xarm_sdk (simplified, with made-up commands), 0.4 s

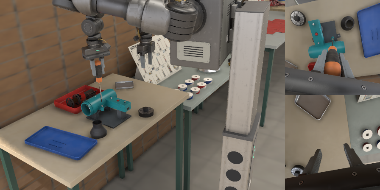R 470 -321 151, 0 1 -100, -19 -98 0, 56. L 508 94 258, -1 0 -100, 56 83 -1, 29. Base. Camera -276 1201 791, 41 -80 -44, -90 -44 -4
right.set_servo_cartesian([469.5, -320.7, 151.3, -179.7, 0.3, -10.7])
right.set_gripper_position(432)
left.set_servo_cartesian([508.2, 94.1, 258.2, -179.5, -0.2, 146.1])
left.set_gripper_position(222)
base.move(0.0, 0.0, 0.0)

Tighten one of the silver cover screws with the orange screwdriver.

right.set_servo_cartesian([469.6, -320.6, 151.3, -179.7, 0.3, -10.7])
left.set_servo_cartesian([507.7, 93.1, 243.3, -179.7, -0.6, 166.6])
left.set_gripper_position(1)
